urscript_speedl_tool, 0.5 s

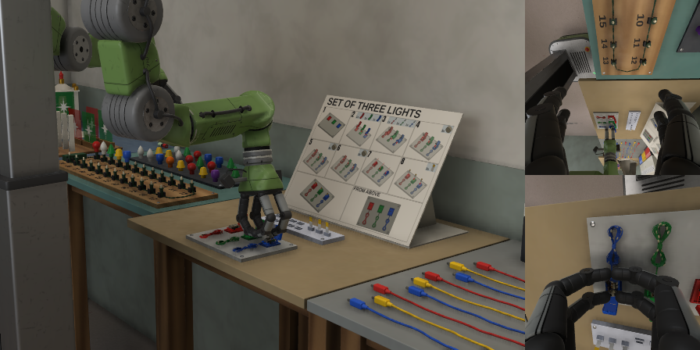R 5 465 1528, 9 98 -20, -60 21 77, 0, tips 18 -8 130, 18 6 129, -18 11 131, -18 -11 131. L -263 289 1929, 21 93 -31, 82 1 57, 126, tips 18 74 147, 18 -74 147, -18 -74 147, -18 74 147. Base. Camera 489, 0 21 98, 100 0 0

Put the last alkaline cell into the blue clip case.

speedl(in_tool([0.003, 0.002, 0.009, 0.00, 0.00, 0.00]), a=5) # right
rq_move(255) # right
set_thumb([0.000, 0.000, 0.000]) # right
set_index([0.000, 0.000, 0.000]) # right
set_middle([0.000, 0.000, 0.000]) # right
set_ring([0.000, 0.000, 0.000]) # right
speedl(in_tool([0.000, 0.000, 0.000, 0.00, 0.00, 0.00]), a=5) # left
rq_move(0) # left
set_thumb([0.000, 0.000, 0.000]) # left
set_index([0.000, 0.000, 0.000]) # left
set_middle([0.000, 0.000, 0.000]) # left
set_ring([0.000, 0.000, 0.000]) # left
set_base([0.000, 0.000, 0.000])
